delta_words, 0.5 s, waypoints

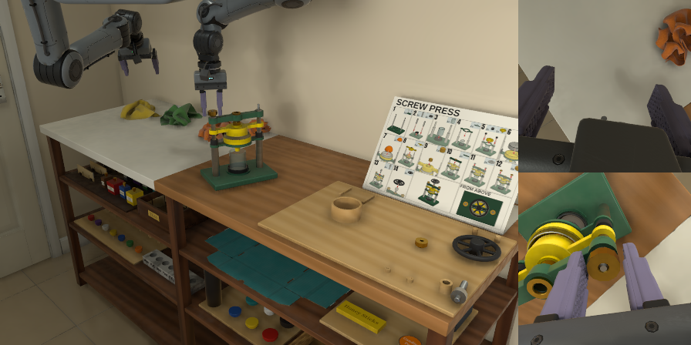R -151 410 1411, 0 100 0, -99 0 -12, 36. L -414 328 1654, -2 83 56, 100 -2 7, 94. Base. Camera 648, -1 40 92, 100 2 0

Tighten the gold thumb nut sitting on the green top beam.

R right 1 ccw 61 L right 0 B500500500
